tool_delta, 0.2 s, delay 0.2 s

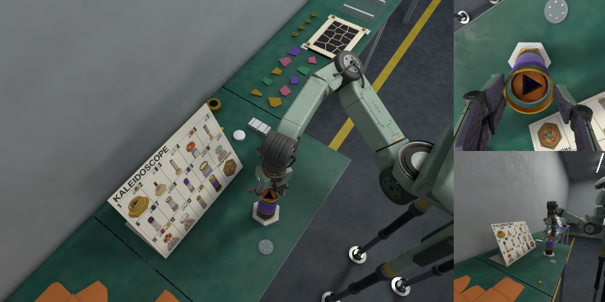R 103 918 419, 0 100 0, -92 0 -39, 58. Base. Camera 1088, -2 85 52, 100 3 0

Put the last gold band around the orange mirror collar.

R500500510500500500496
